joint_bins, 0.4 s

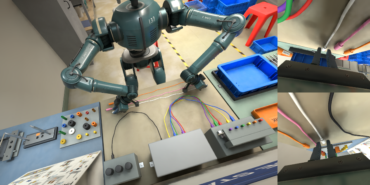R joints 89 36 -121 111 -110 104 -9, 374 -288 825, -3 -69 -73, 100 -3 -1, 19. L joints 96 37 -131 112 -109 97 -9, 376 318 825, -2 70 -72, -100 -3 -1, 19. Torso joints 368. Base. Camera 781 -130 1538, -57 3 -82, 25 96 -14

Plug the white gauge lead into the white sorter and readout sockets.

124 126 126 124 125 125 128 45 123 126 127 124 125 125 129 44 128 128 128 128
